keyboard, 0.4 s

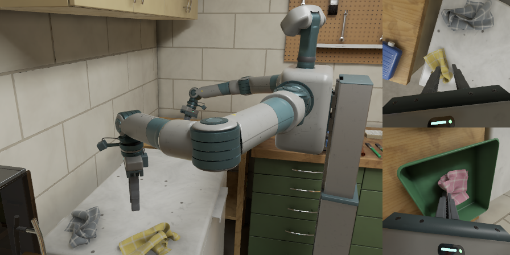R -52 632 1867, -33 91 -26, -55 -41 -73, 3. L -173 523 866, 0 100 0, -28 0 96, 39. Base. Camera 665, 0 30 95, 100 -1 0

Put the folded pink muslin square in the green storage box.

R> r1 k1 e1 z17
